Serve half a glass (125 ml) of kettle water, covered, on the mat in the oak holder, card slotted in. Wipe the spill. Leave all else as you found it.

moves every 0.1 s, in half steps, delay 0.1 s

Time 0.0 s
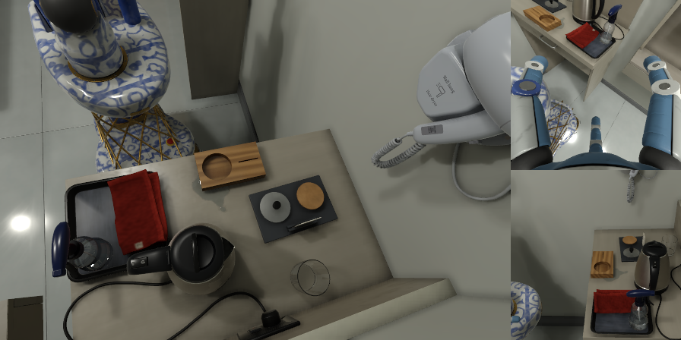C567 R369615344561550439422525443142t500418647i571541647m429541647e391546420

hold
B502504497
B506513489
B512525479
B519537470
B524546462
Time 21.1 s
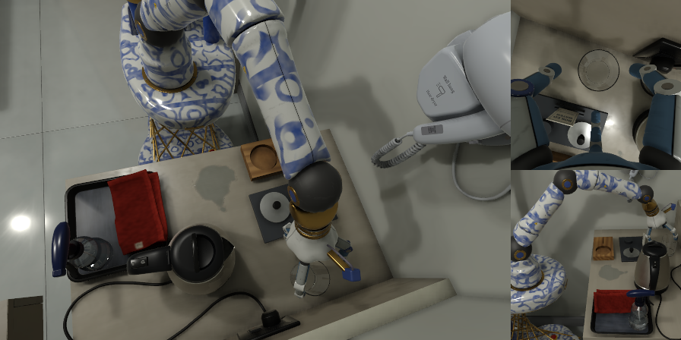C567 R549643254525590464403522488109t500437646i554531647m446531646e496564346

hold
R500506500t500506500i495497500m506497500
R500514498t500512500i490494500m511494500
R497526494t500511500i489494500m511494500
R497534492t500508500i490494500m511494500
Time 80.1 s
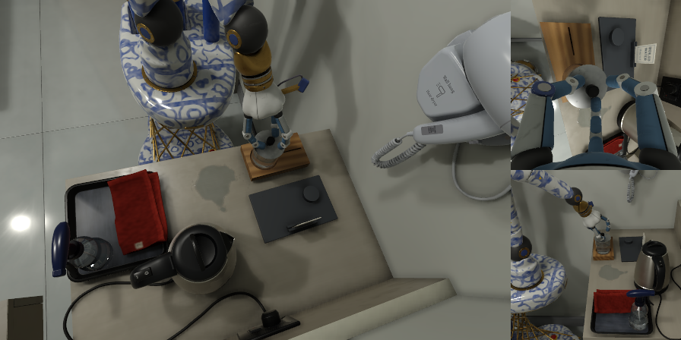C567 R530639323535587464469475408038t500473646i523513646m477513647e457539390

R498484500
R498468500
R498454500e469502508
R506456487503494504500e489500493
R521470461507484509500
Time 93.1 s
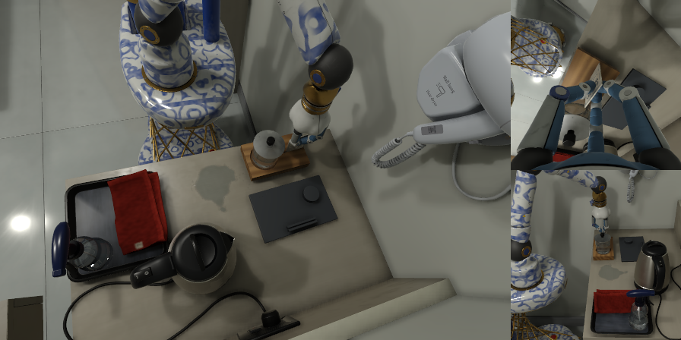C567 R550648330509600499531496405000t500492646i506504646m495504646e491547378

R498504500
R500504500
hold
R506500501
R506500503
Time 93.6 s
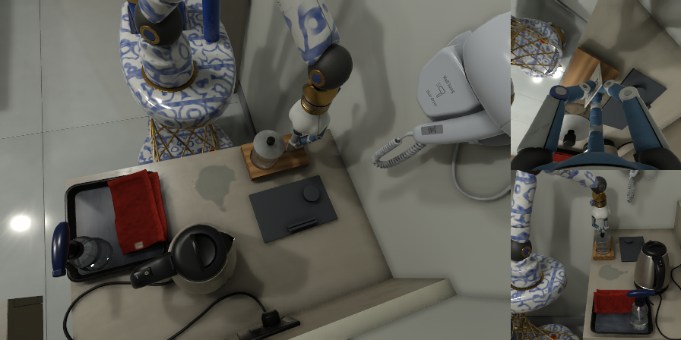C567 R550648330509600499531496405000t500492646i506504646m495504646e491546378

R506502501
R504500497
hold
R502500498
R500496498
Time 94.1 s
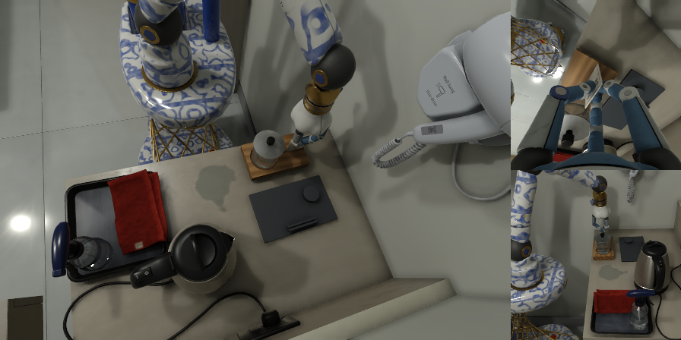C567 R551647330509600499531496405000t500491646i506504646m495504646e491547378

R499498496
R498502498
R500504500
R500504500
R500504500
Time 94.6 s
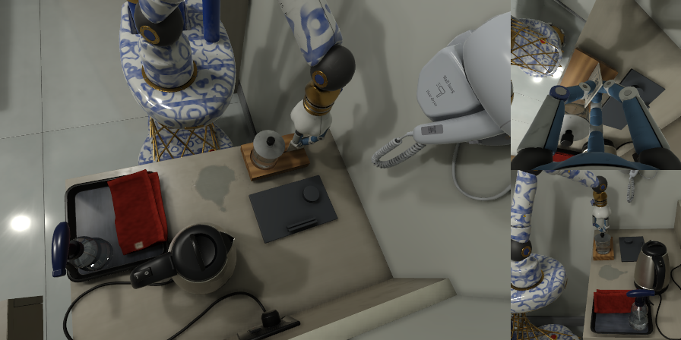C567 R551647329509600499531496405000t500491646i506504646m495503646e492547378

hold
hold
R500502500
R500500498
R498500498
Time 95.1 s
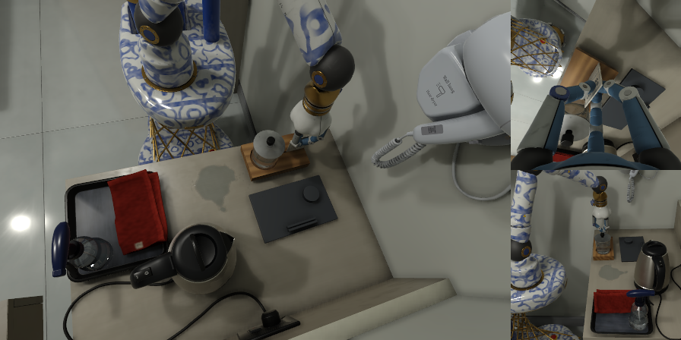C567 R550648329509600499531496405000t500492646i506504646m495503646e491547378

R498498498
R496496501
R498498500
R498502500
R500504500
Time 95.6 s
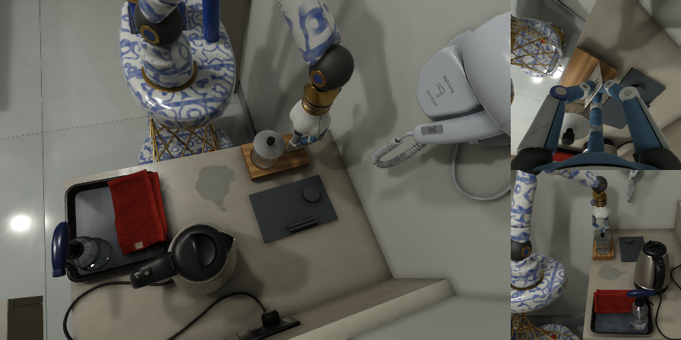C567 R550647329509600499531496405000t500491646i506504646m495503646e491547378

R500504500
R500504500
hold
R502504500
hold
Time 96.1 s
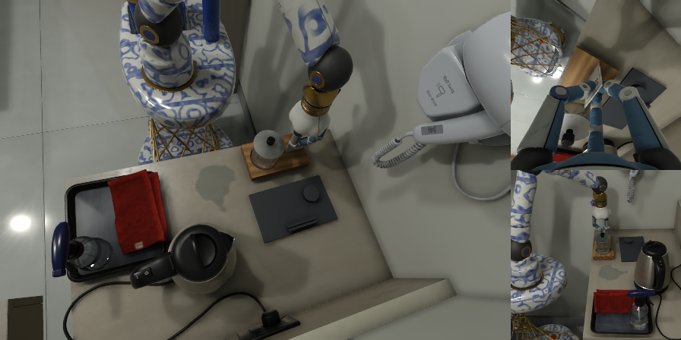C567 R550648329509600499531496405000t500492646i506504646m495503646e491547378

R500504500
hold
hold
hold
hold
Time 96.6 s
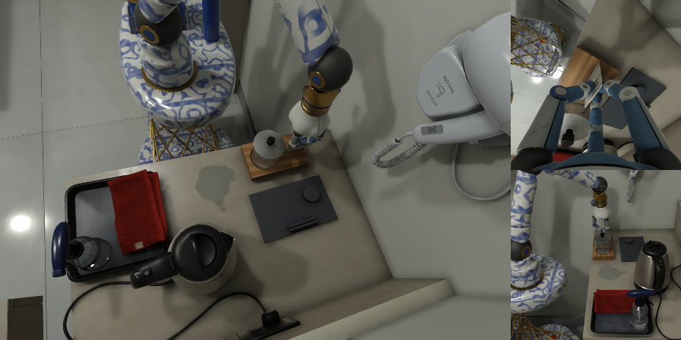C567 R550648329509600499531496405000t500492646i506504646m495504646e491547378

hold
R502502502
R502500502
R500500502
R498500502
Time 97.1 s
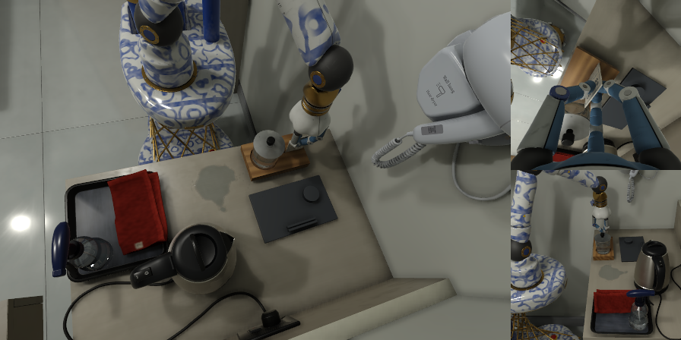C567 R550648329509600499531496405000t500492646i506504646m495504646e491547378

R499498504
hold
R498500500
R498502498
R500504500
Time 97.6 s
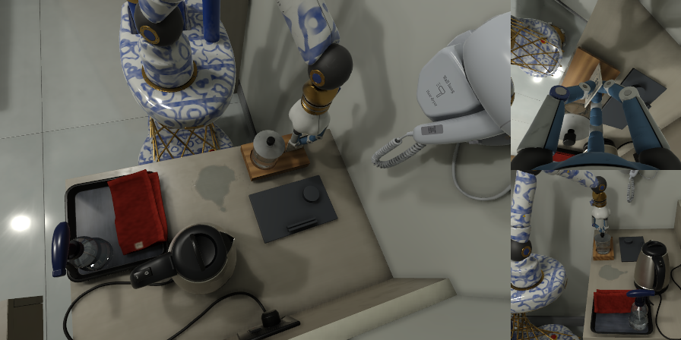C567 R550648330509600499531496405000t500491646i506504646m495504646e491546378

R500504500
R500504500
R500504502
R503502504
R502500502
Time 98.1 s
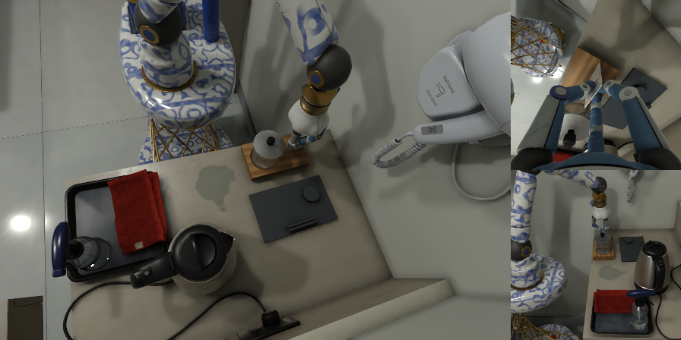C567 R549648330509600499531496405000t500492646i506504646m495504646e491546378

R500502500
hold
hold
R500504500
hold
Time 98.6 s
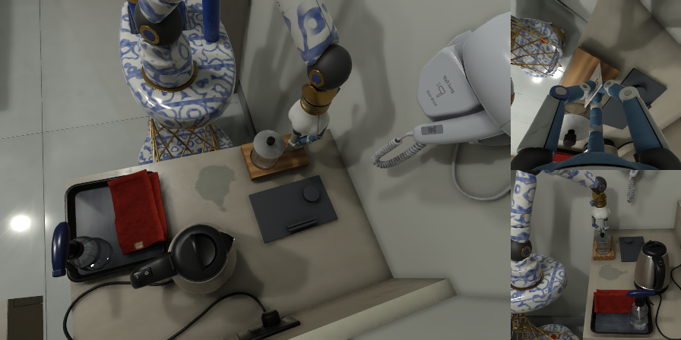C567 R549648330509600499531496405000t500492646i506504646m495504646e491546378

R503502504
R505500505
R505500505
R505500503
R504500501
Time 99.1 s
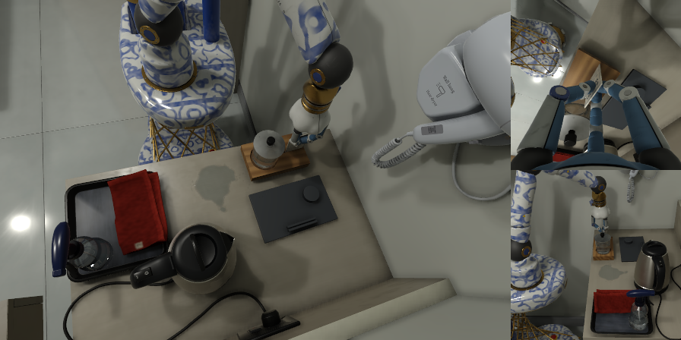C567 R550647331509600499531496405000t500492646i506504646m495504646e491546378

R504500499
R504498499
hold
R502498500
R502496498
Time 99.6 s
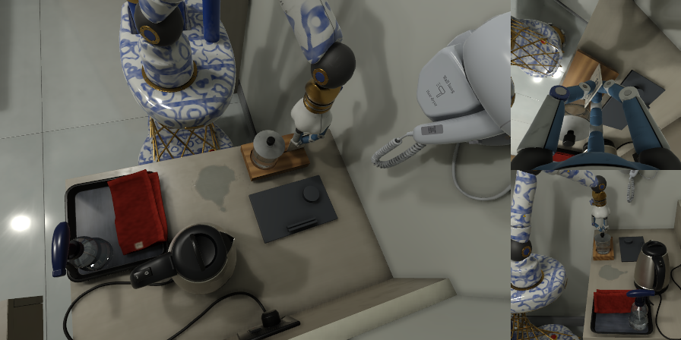C567 R551647331509600499531496405000t500491646i506504646m495504646e491547378

hold
R500500498
R498504498
R500504500
R500504500
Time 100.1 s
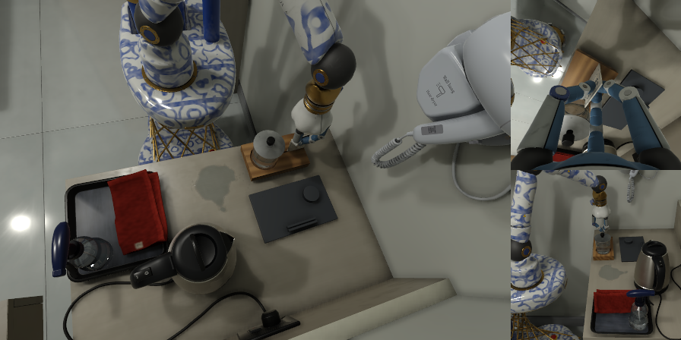C567 R551647330509600499531496405000t500491646i506504646m495504646e491547378

R500504500
hold
R500504500
R500502502
R502500500
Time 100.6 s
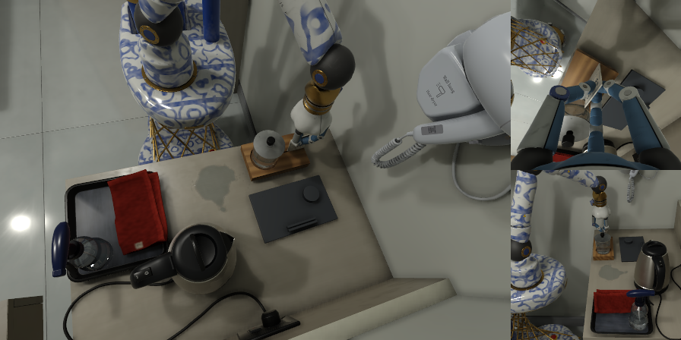C567 R551648330509600499531496405000t500492646i506504646m495504646e491547378

R504500497
R501500496
R497498496
hold
R500502498
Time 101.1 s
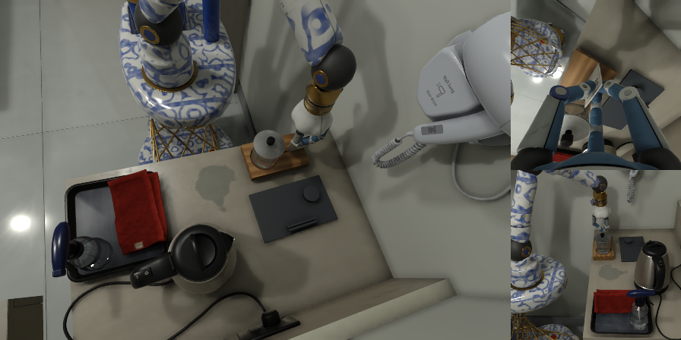C567 R551647330509600499531496405000t500491646i506504646m495503646e492547378

R500504500
R500504500
R500504500
hold
R500500500
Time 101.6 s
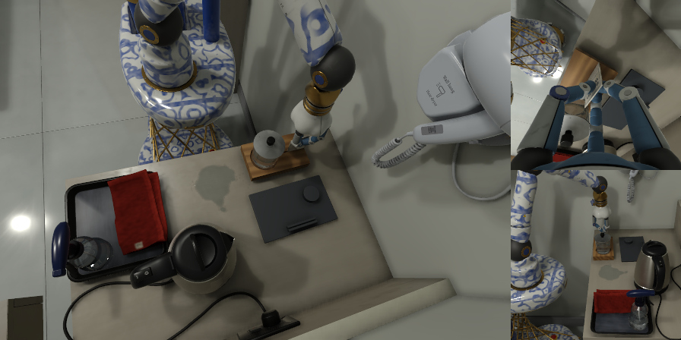C567 R551648329509600499531496405000t500492646i506504646m495504646e492547378

R500500498
R500500498
R498498498
R498498498
R498500498
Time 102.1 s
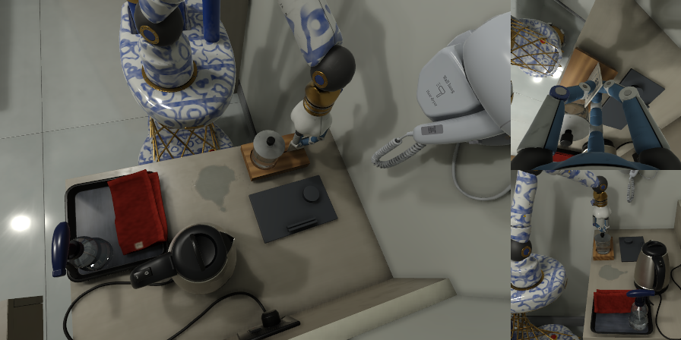C567 R551647329509600499531496405000t500491646i506504646m495503646e491547378

R498502498
hold
R500504500
hold
R500504500
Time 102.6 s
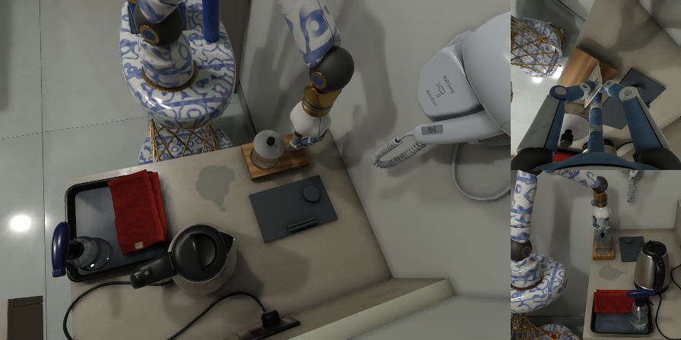C567 R550648329509600499531496405000t500492646i506504646m495504646e491547377

hold
hold
hold
hold
hold
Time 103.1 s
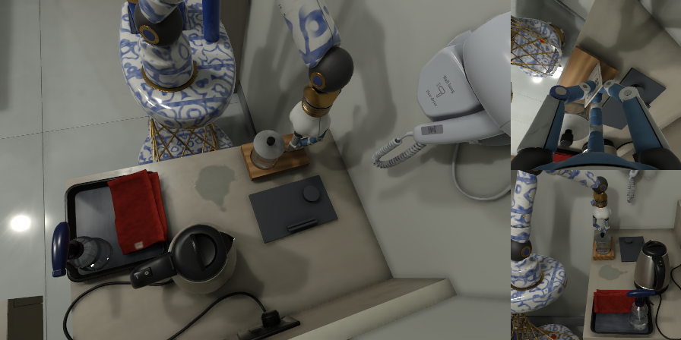C567 R550648329509600499531496405000t500492646i506504646m495504646e491547377

R500504500
hold
R502502500
R504502501
R502500502
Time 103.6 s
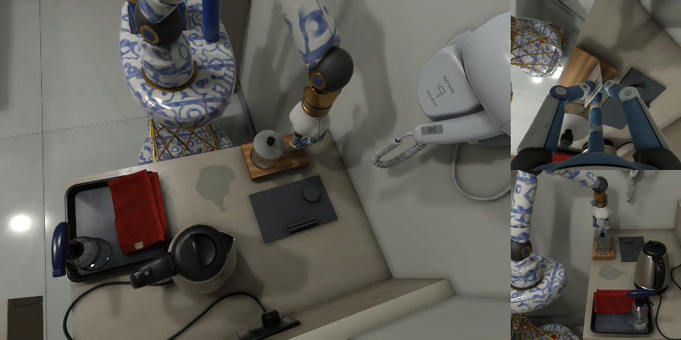C567 R550648329509600499531496405000t500492646i506504646m495504646e491547377

R498500502
R498500502
R498496500
R498498500
R498502500
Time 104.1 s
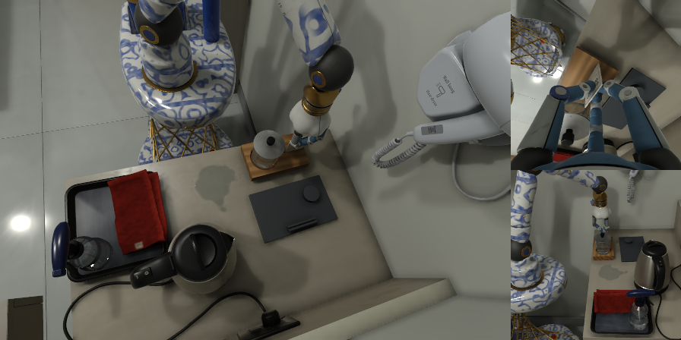C567 R550647329509600499531496405000t500492646i506504646m495504646e491547378

R498504500
R500504500
hold
hold
hold
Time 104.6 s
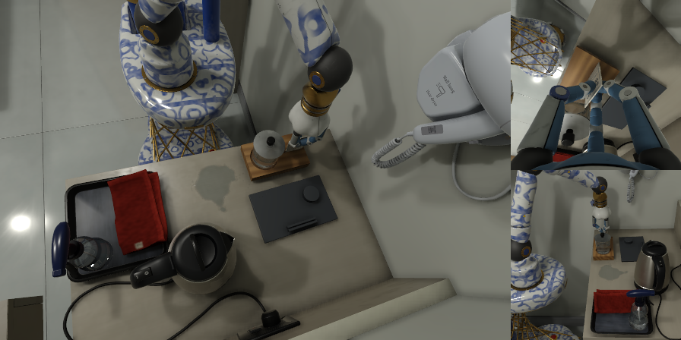C567 R550648329509600499531496405000t500492646i506504646m495504646e491547378

R500500502
R499500504
R498498502
R500496502
R500500502
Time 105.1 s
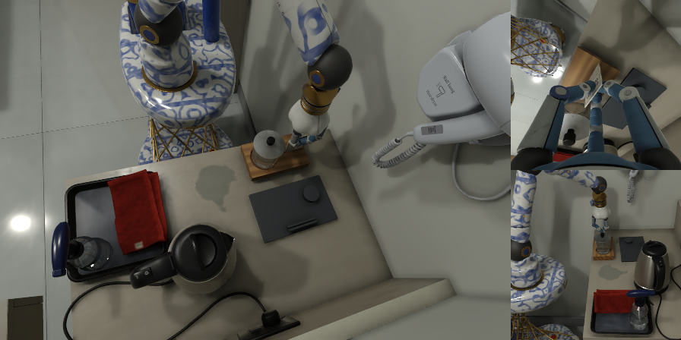C567 R550647330509600499531496405000t500492646i506504646m495504646e490546378

R498502502
R498504500
R500504500
R500504500
hold
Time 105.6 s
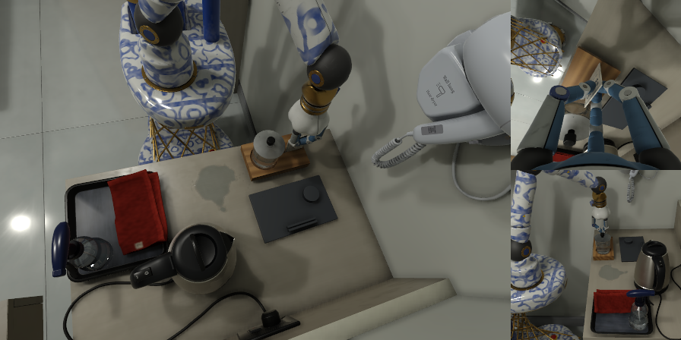C567 R549648330509600499531496405000t500492646i506504646m495504646e490546378

hold
R503500504
hold
hold
hold
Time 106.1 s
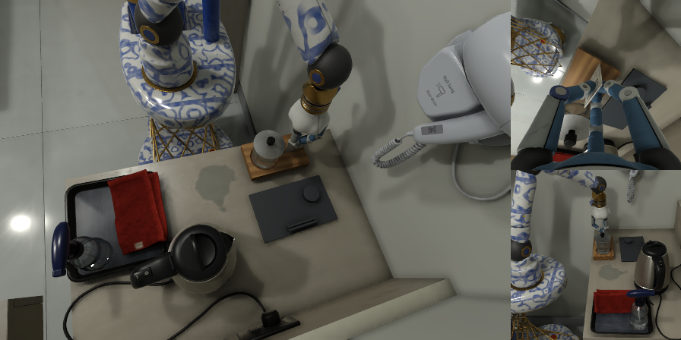C567 R550648330509600499531496405000t500492646i506504646m495504646e490546378

hold
R498502498500500502500
R496502499
R496502499499500504500
R496502499497500508500
